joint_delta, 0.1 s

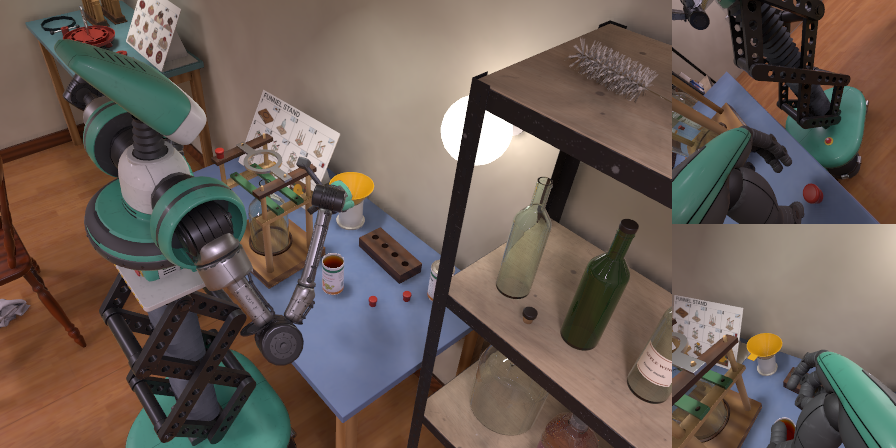R joints 9 35 9 139 67 -89 39, 373 -151 1100, -10 58 -81, 98 17 1, 24, tips 16 20 107, 17 74 108, 6 44 74, -10 40 66, -21 40 60. L joints 54 94 -97 92 131 -64 -131, 212 455 811, -2 -1 -100, 26 97 -1, 42, tips 15 -18 124, 23 -75 125, 6 -75 126, -10 -40 66, -21 -39 59. Torso joints 325. Base. Camera -300 -1093 2045, 46 60 -66, 80 -60 1

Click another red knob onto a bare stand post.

R499500501500501500499499t500500500i499500500m500500500r500500500l500500500 L486481488478511520478501t500500501i500500501m500500500r500500499l500500500
